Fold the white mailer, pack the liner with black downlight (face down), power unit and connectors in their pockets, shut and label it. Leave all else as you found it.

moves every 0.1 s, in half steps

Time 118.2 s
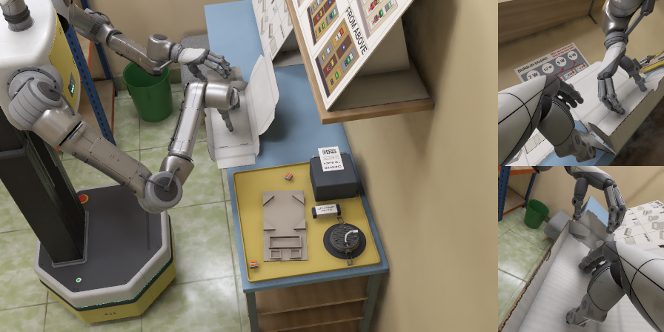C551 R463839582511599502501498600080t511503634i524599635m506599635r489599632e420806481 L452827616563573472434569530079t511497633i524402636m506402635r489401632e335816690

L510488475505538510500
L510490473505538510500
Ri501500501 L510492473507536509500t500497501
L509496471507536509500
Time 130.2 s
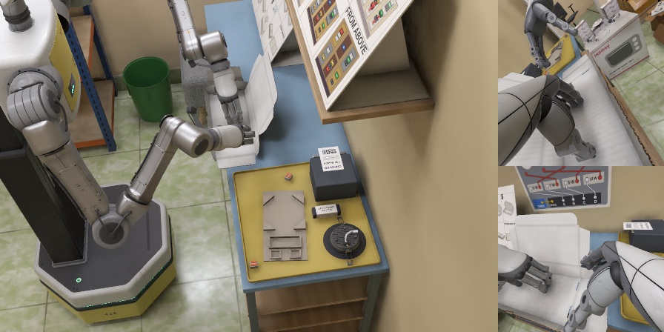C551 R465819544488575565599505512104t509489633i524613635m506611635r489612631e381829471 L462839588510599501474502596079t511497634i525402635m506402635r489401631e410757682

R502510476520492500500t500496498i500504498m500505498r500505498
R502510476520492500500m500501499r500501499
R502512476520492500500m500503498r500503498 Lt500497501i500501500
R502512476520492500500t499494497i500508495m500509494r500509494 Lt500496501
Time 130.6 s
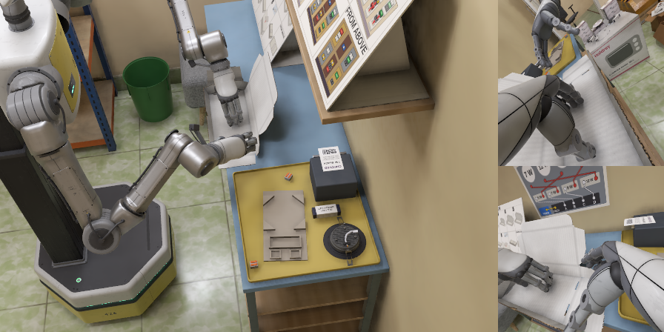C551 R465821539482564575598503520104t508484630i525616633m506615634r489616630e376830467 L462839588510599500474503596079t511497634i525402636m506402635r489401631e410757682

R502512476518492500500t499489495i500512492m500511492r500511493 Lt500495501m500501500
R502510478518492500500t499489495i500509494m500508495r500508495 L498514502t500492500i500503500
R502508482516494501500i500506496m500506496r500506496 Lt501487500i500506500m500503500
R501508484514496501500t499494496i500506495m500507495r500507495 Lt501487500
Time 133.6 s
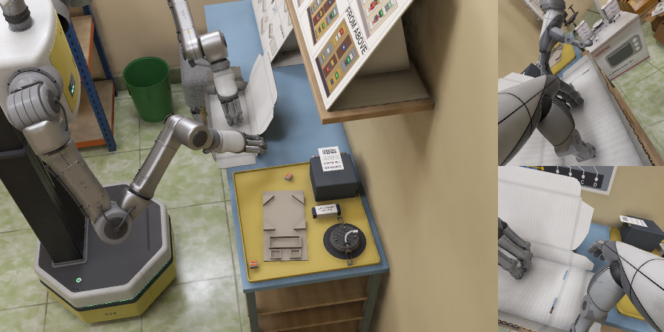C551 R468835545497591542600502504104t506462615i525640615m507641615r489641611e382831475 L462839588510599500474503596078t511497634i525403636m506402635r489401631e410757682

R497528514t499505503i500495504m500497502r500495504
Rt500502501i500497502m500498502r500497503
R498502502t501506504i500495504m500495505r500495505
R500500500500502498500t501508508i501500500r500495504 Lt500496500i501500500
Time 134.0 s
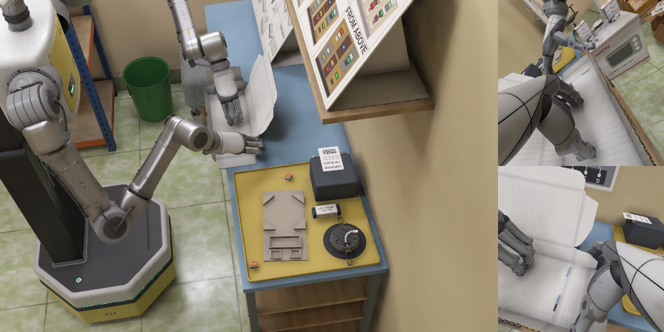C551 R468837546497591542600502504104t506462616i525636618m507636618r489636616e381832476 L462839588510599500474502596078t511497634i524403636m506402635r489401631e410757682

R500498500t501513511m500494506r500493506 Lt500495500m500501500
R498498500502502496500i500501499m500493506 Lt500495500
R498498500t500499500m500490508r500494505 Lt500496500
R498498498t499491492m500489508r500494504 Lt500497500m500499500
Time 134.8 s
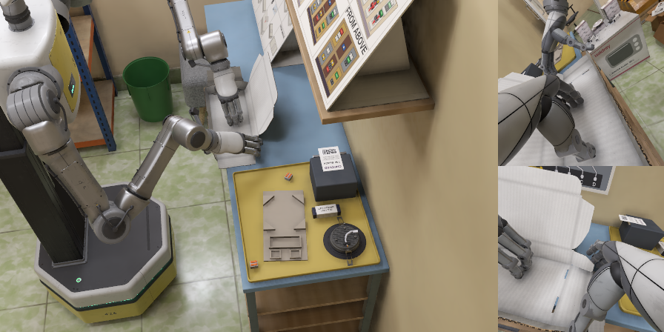C551 R468836545499591542600500501104t507471623i525632619m506620630r489625625e380832477 L462839588510599500474502596078t511497634i525403636m506402635r489401631e410757682

R500490496500502500500t499526513m500497499r500501499
R500492498500502502500t498513505i500496502m500499500
R500494500500502502500t497507502i500499501m500499500r500499500
R500496502500502502500t497506501i500498501m500499501
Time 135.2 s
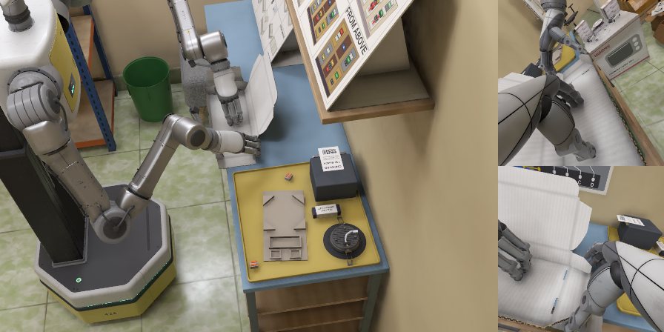C551 R468834544499591542600501500104t509491633i525625623m506617630r489625624e381832477 L462839588510599500474502596078t511497634i525403636m506402635r489401631e410757682

R498496502500502504500t497508501i500497502m500498501r500498501
R498498504t498515500i500488507m500489505r500497502
R499498506t498516500r500494504 Lt500497500
R499498510498502502500t497513499i500489505r500492505
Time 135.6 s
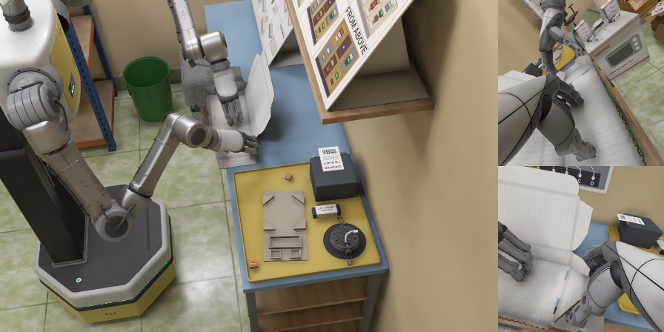C551 R467834545498591542600503499089t511506634i525615629m506607634r489620627e382832478 L462839588510599500474502596078t511497634i525403636m506402635r489401631e410757682

R499496510t497511500i500491504m500493502r500492505
Rt497511501i500492504r500493503 Lt500498500
Rt498513500i500491504m500488500r500495501
Rt501526496i499475505m500479498r500493500
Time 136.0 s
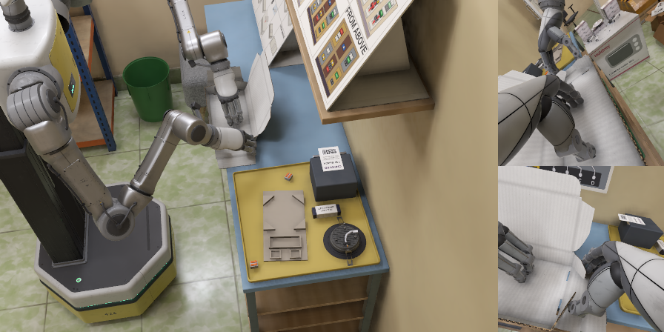C551 R467834546497591542600504498065t513520635i524605634m506597635r489611631e383832479 L462839588510599500474502596078t511497633i525403635m506402635r489401631e410757682

Rt501526493i499473502m500478497r500492500
Rt501522493i500475499m500480498r500490500
Rt498502499m500499500r500490500
Rt496488503i501499499m500507501r500489500
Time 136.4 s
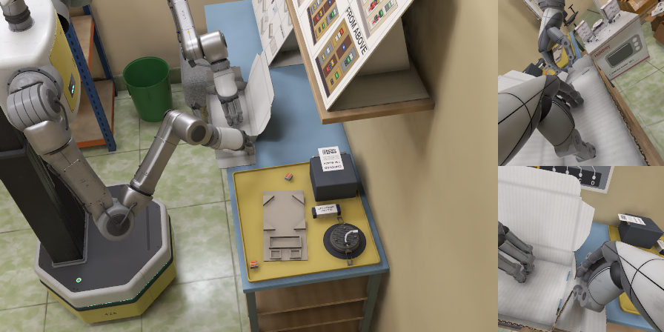C551 R467834546497591542600504498021t517540630i524576635m506579634r489599631e383832479 L462839588510599500474503596078t511497633i525403635m506402635r489401631e410757682

Rt495481504i500506500m500510501r500490500
Rt496480503i501510501m500507501
hold
Rt498492501
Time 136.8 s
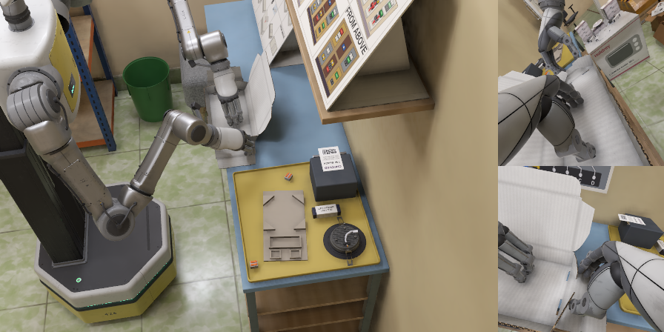C551 R467834546497591542600504498052t513518634i525586635m506588635r489591631e383832479 L462839588510599500474503596078t511497633i525403635m506402635r489401631e410757682

Rt499497500
Rt499498500i500502500m500501500
Rt499498500
R499498508t500506500i500495500m500496500r500495500
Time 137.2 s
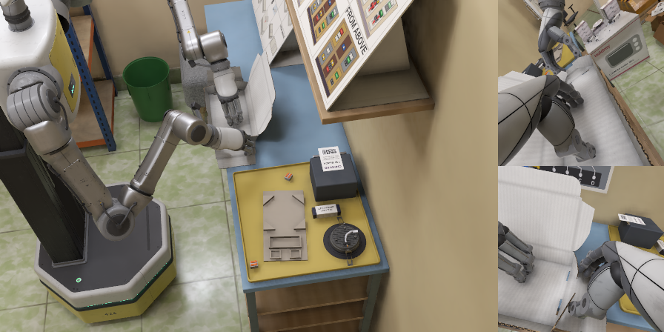C551 R467834546497591542600504498056t513516634i525588635m506588635r489591631e383832479 L462839588510599500474503596078t511497633i525403635m506402635r489401631e410757682

R498496518500502500500t501510499i500492499m500494500
R497494528500504500500t501515498i499490499m500493500
R497496532t500508499i499496500m500497500
R495500535t499502500m501500500
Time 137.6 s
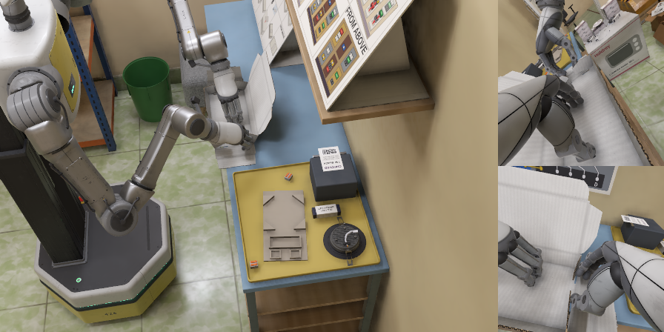C551 R467833552498591542600504497035t515529633i524579635m506582635r489586631e384833483 L462839588510599500474503596078t511497633i525403635m506402635r489401631e410757682

R495500535t498493501i501505500m500504500r500502500
R497500532500498500500t498491501i501504500m500502500r500499500
R498502526t498488500i501507500m500504500r500502500
R498504520500498500500t499494500i500502500m500500501r500498500
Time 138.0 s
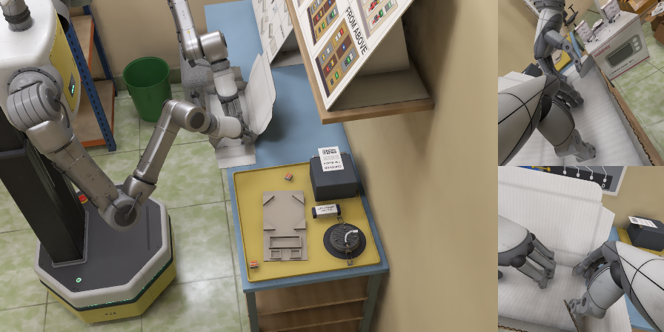C551 R466833558498591541600504497051t513518634i525585635m507585635r489587631e385833488 L462839588510599500474503596078t511497633i525403635m506402635r489401631e410757682

R497504514t499494500i500504500m500503500r500502500
R497502512502498498500t500497500i500502500
R497502510502498498500t499495500i500505500m500505500r499505500
R499502508t500498500i500502500m500502500r500502500
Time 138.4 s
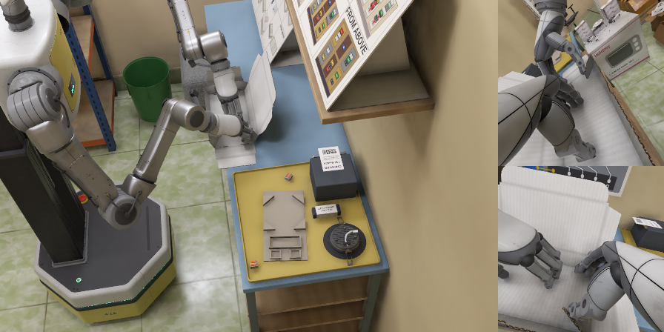C551 R465834561498591542600503499059t512513634i525588635m507589635r489590631e385834489 L462839588510599500474503596078t511497633i525403635m506402635r489401631e410757682

R499502506500498500500t499495500i500505500m500504500r500504500
Rt499493500i500507500m500506500r500506500
R500500502t498490500i500510500m500509500r500509500
Rt498489500i500511500m500511500r500511500
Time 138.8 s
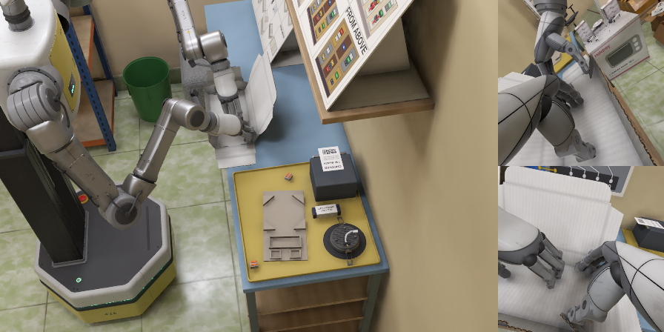C551 R466834562498591542600503500076t511505634i525597635m507597635r489598631e385834489 L462839588510599500474503596078t511497633i525403635m506402635r489401631e410757682

Rt498489500i500511500m500511500r500511500
R498498498t500501500i500499500m500499500r500499500
R500494496t500501500i500499500m500499500r500499500
R499490494t501503500i500496500m500496500r500496500
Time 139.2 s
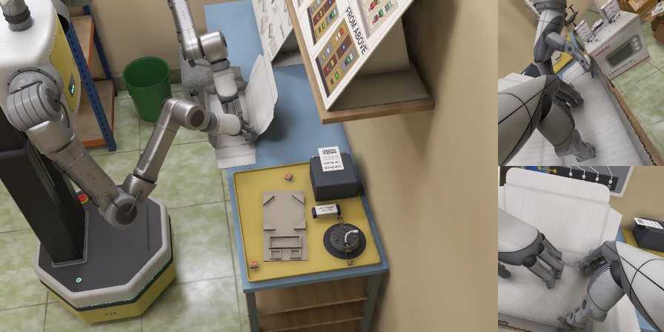C551 R465834561498591542600503500082t511502634i525600635m507600635r489601631e385834489 L462839588510599500474503596078t511497633i525403635m506402635r489401631e410757682

R501486492500502500500t500505500i500496500m500498500
R499478488t501519500i500489501m500494500r500494500
R499468486t502532497i499482500m500490499
R498452478502500502500t502533495i499480499m500487499
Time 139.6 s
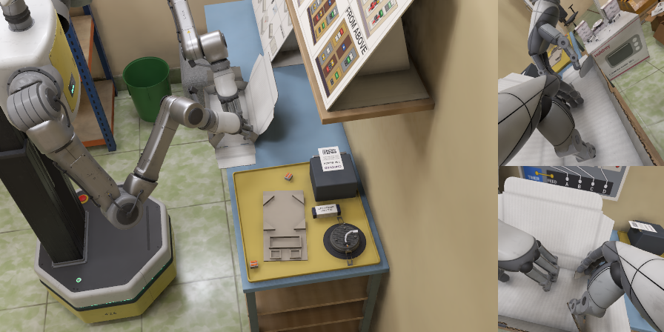C551 R465828559498591542600503499046t515526633i524585636m507592635r489596631e387833489 L462839588510599500474503596078t511497633i525403635m506402635r489401631e410757682

R499434468504500502500t500517496i500489498m500492499
R497438464510496501500t498502499i500499499m500497500e522484474
R497462466514492501500t495484503i501510501m500505501r500502500
R499486468516492501500t497484503i501505501m500498501r500491500
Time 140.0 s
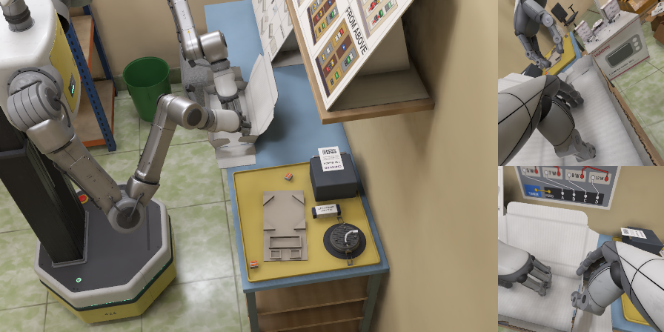C551 R465818552496587549600504502043t515527633i524584635m507589635r489596631e390830484 L462839588510599500474503596078t511497633i525403635m506402635r489401631e410757682

R502498474518492502500t497482502i501506500m500500501r500493500
R502504476518492502500t499491501i500501500m500497500r500492500
R502506478516492501500t499492500i500505500m500503500r500501500
R500508478516494501500t500498500i500502500m500501500r499500500
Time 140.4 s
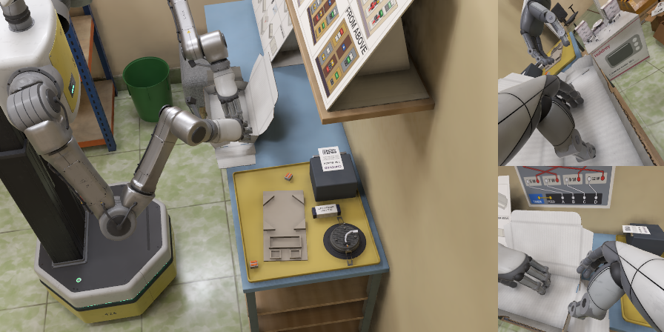C551 R466819547491580559600504509058t513514634i525588635m507588635r489589631e385831479 L462839588510599500474503596078t511497633i525403635m506402635r489401631e410757682

R500508478516494501500t499496500i500504500m500504500r500504500
R500508478518492500500t500498500i500502500m500502500r500502500
R502506480518492500500t499495500i500505500m500505500r500505500
R502508480516494501500t500498500i500502500m500502500r500502500
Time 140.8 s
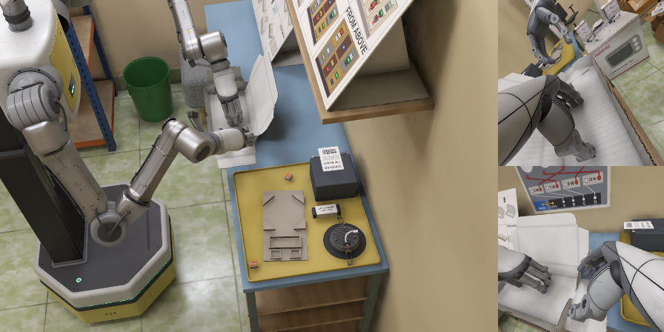C551 R466820543487572568599504515066t512510634i525592635m507592635r489593631e380832475 L462839588510599500474503596078t511497633i525403635m506402635r489401631e410757682

R500508480516494501500t499495500i500504500m500504500r500504500
R500510480516492501500t500498500i500502500m500502500r500502500
R500508478516492501500t499495500i500505500m500505500r500505500
R500508478516492501500t500498500i500502500m500502500r500502500
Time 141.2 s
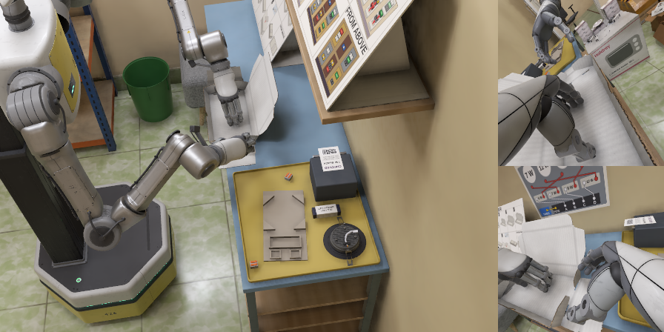C551 R466821540483565574598503520072t511507634i525595635m507595635r489596631e376832472 L462839588510599500474503596079t511497633i525403635m506402635r489401631e410757682

R500508480516494502500t499495500i500504500m500505500r500505500
R502508480516494502500t500498500i500502500m500502500r500502500
R502508482516494501500t499495500i500505500m500505500r500505500
R501506484514494501500t500497500i500503500m500502500r500502500
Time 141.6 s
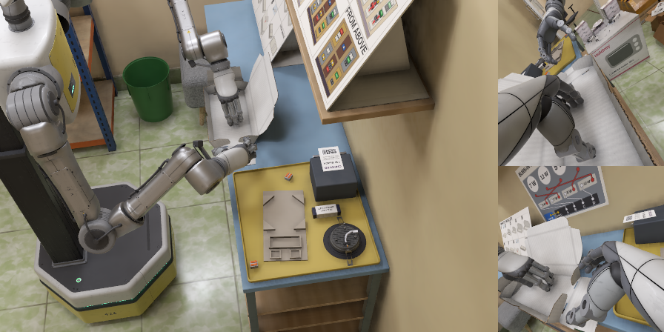C551 R466823536479555580597501525080t511503634i525599635m507599635r489600631e374831469 L462839588510599500474503596079t511497633i525403635m506402635r489401631e410757682

R501504486512494501500t499495500i500505500m500505500r500505500
R501504490508496499500t499493500i500507500m500507500r500507500
R499502494504498500500t499491499i500509500m500510500r500509500
Rt499490498i500510498m500511499r500510499
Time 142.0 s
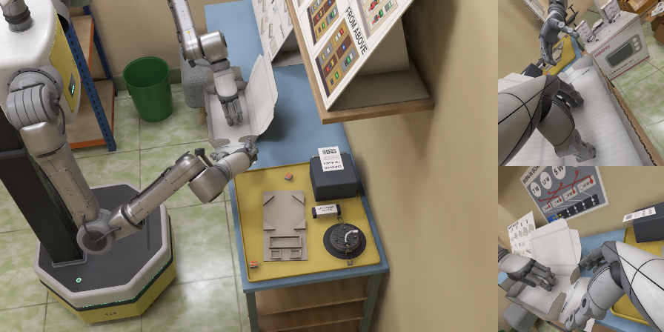C551 R466823533476550583596500528101t509493634i525611635m507610636r488610632e373831468 L462839588510599500474503596079t511497633i525403635m506402635r489401631e410757682

Rt499490496i500509496m500511497r500511497
Rt499489495i500509495m500511495r500510495
Rt499488494i500513492m500510493r500508495
Rt499488495i500510493m500510492r500507495
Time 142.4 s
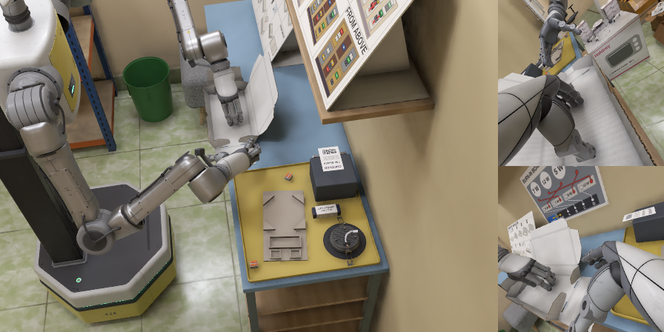C551 R466823533476550583596500528104t507479627i525621631m507623629r488622626e373831468 L462839588510599500474503596079t511497633i525403635m506402635r489401631e410757682

Rt499488495i500513491m500510492r500512491
Rt499490493i500512491m500511492r500514489
Rt499490491i500514488m500510491r500514489
Rt500493493i500510490m500509492r500508493
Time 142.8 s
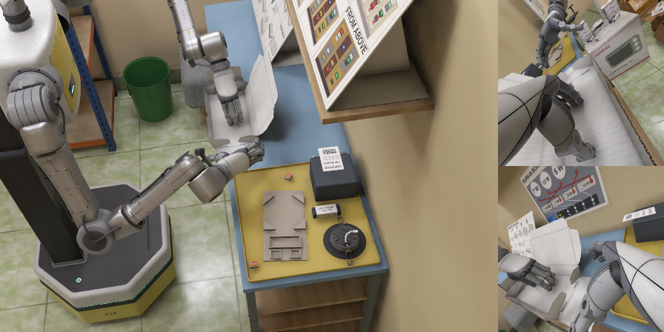C551 R466823533476550583596500528104t506466620i525634620m507635620r488637615e373831468 L462839588510599500474503596079t511497633i525403635m506402635r489401631e410757682

Rt500495495r500505495
hold
hold
R511520511504500502500i500501499m499501499r500501499 L498504500
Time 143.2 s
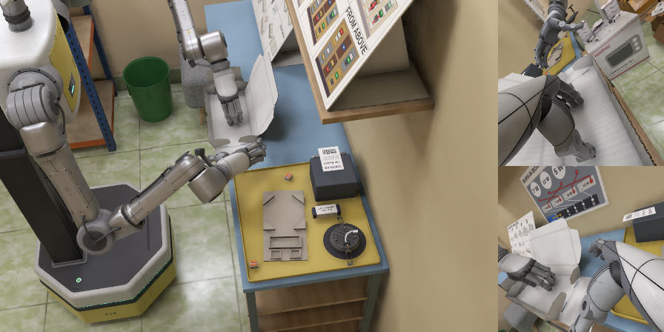C551 R466823533476550583596500528104t506461615i525641614m507641615r488641610e373831468 L462839588510599500474503596079t511497633i525403635m506402635r489401631e410757682

R524542524508498503500m499502498r500501499 L498496496
R532552541514496505500i500501499 L505494471
R529544556516498504500 L511494449e525508462
R516532567516500502500 L508502459t500501500i500499500e521508466
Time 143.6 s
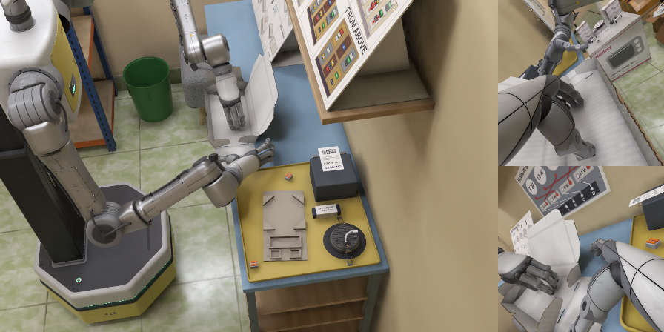C551 R472833541472541587595501530104t506461615i525642613m506642613r488642609e377833475 L464838582510600500474503596077t511496634i525402636m506402635r489401631e412758678

R503518572514500503500 L501510484t500501500e508510483
R494506567510500503500 L496514500e500514496
R491502555506500501500 L496520504e498516498
R495502533504500502500 Le498516498
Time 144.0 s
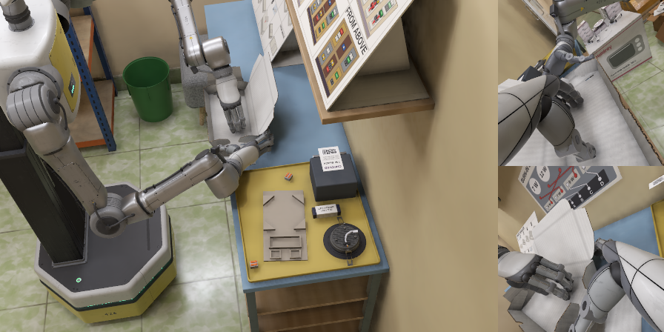C551 R471835556471533590595500531104t506461615i525642613m506643613r488642609e377835484 L465839580511599500474502597079t511497633i524402635m506402635r489401631e414759676

L496520504
R500500502500500500500 Lt500499501
Lt500498501
R496500498
R482498498502498500500 Li501500500
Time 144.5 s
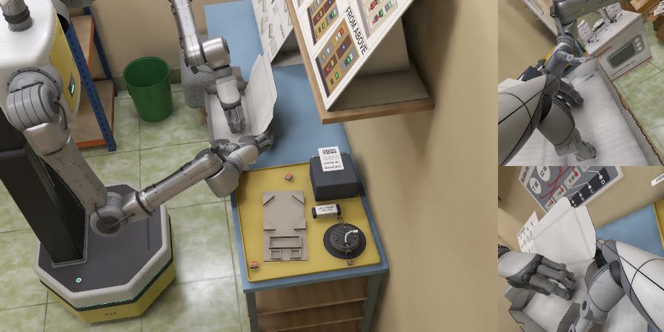C551 R471835556471533590595500531104t506461615i525642613m506643613r488642609e377836485 L465839580511599501474502597079t511498634i524402635m506402635r489401631e414759676

R468498497506498501500
R457496496508498503500 Lt500497500
R458496498
R471498507504508502500
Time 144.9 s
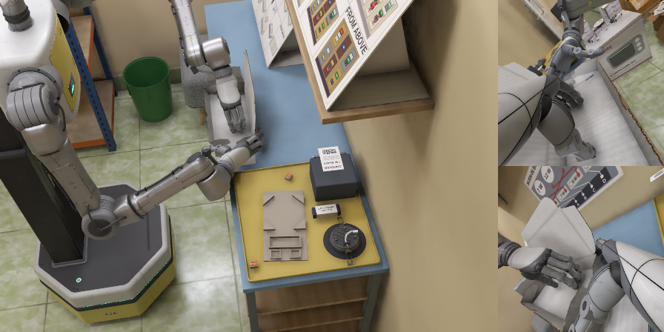C551 R464834555469529591595500532104t506461615i525642612m506643613r488642609e370837484 L465839580511599501474502597079t511498634i525402635m506402635r489401631e414759676

R484500518502518500500 Li501500500
R490500523502522500500e458514526
R492500525500522500500e461510514 Lt501496501
R494500525500522500500i500497502e467506507
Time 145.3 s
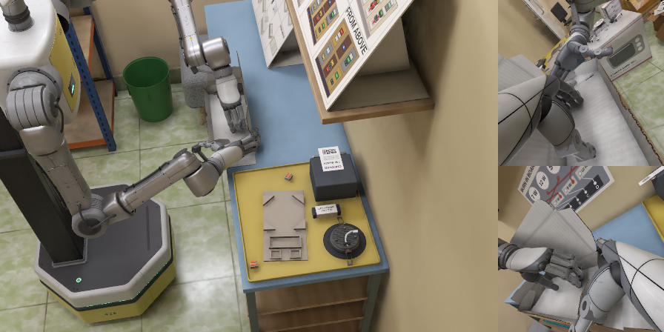C551 R462834559483528595598500518104t506461615i525644610m506643613r488642609e361840488 L465839580511599501474502596079t511498634i525402635m506402635r489401631e414759676

R494500525500522500500e469506509
R496498524500522500500i500496503e471506515
R498498524500520500500i501498502m500498502r500498502e476506518 Lt501495501
Rt500502501m500499500r501495505e490502505
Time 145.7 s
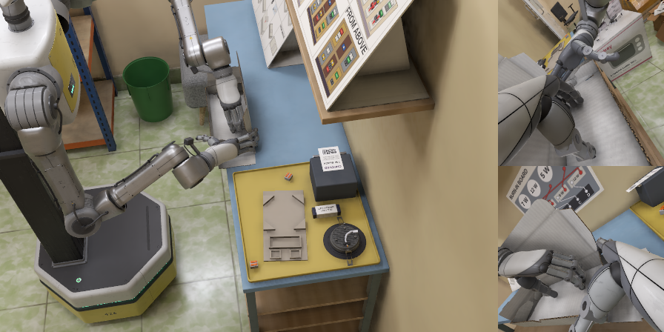C551 R462834562497528596600501503104t506461615i524643611m506643613r488643609e354841490 L465839580511599501474502596079t511498634i525402635m506402635r489401631e414759676

R503500508500504498500t499505504i501496503m500498501r501499501e503498490
R506498501t499505504r501498501
R506498501t499505503i501494505m500498502r500498501
R504500502t499503501m500498502 Lt501495500
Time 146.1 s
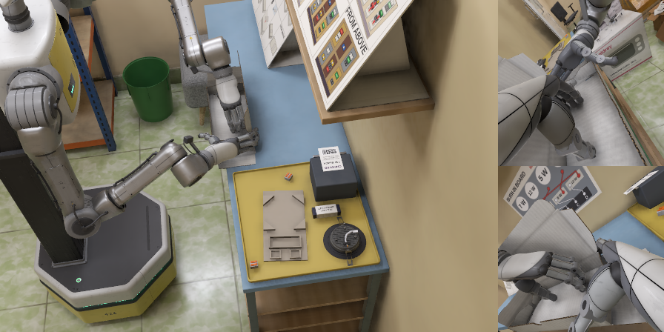C551 R463834563500528596600500500104t506465618i524641613m506640614r489640611e355841488 L465839580511599501474502596079t511497634i525401635m506402635r489401631e414759676

R502500502t498502501m500498502
Rt498502501i501496503m500497502 Lt501495500i500500501
R500500504500498500500t498502501i501496503m500497502
Rt498502501 Lt501494501
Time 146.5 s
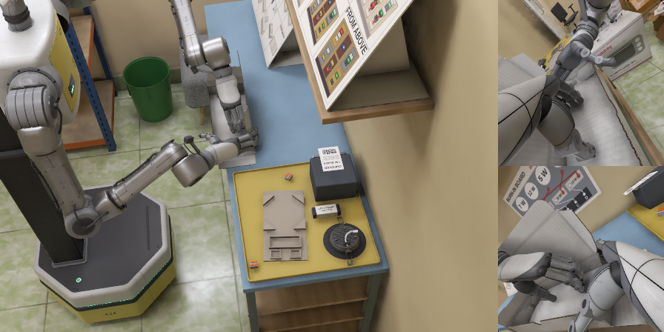C551 R463834562500528596600500499104t506466619i524638615m506637617r488640612e355841488 L465839580511599500474502596079t511497634i525401636m506402635r489401631e414759676

Rt498502501i501497503
Rt498502501i501496503m500499501
Rt498502501 L496518504
Rt498501501i501497503 L496500502
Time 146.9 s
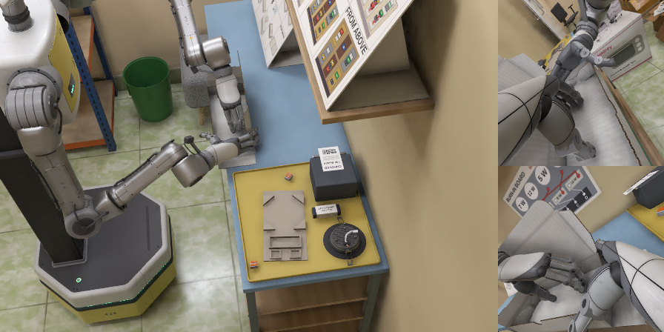C551 R463834562500528596600500500104t506467619i525638615m506636618r488640612e355841488 L465839580511599500474502597079t511497634i525401636m506402635r489401631e414759676

Rt498500499m500501500 L494478505t501496500i500499500m500502500r500502500
Rt498499499i500498502 L488456517498498500500i500502500m500503500r500503500
Rt499500499i499500500 L479440532498498502500t500499500i500504500m500504500r500504500
Rt499500500 L470430545498498502500t501496500i500507499m500505500r500505500e474438547
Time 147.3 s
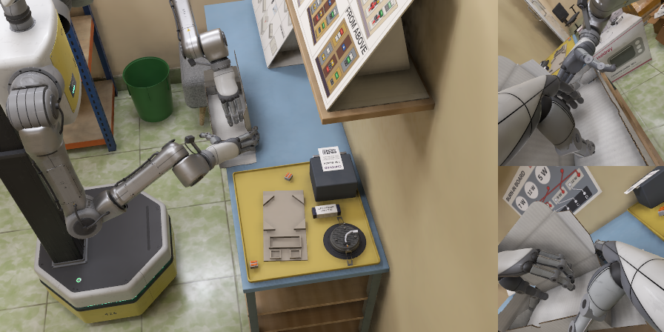C551 R463834563500528596600500500104t506465618i526637617m506636618r488640612e355841488 L463831584510600500473503596072t512492634i525403636m506405635r489404631e411754681

L467428555496496502500i500509499m500505500r500505500
R498500500 L466438569488492501500i500509500m500505500r500505500
L463454582480488498500t501496500i500504500m500506500r500506500
Rt500502501 L461470598471482493500t501493500i500505500m500505500r500505500
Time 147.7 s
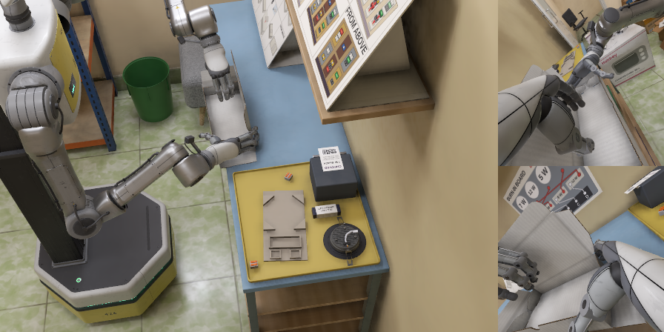C551 R463834563500528596600500500104t506465618i525637617m506636618r488640612e355841488 L456819597511599492468511594059t512488634i525413635m506411635r489411631e398745696

Rt500502501i500498501 L458482608463478489500t502490500i500506500m500506500r500506500
L456490613461476490500t502490500i500509500m500507500r500507500
L458494612459476488500t501491500i500505500m500506500
Rt499500500 L462498612459478488500t501492500i500505500m500507500r500507500
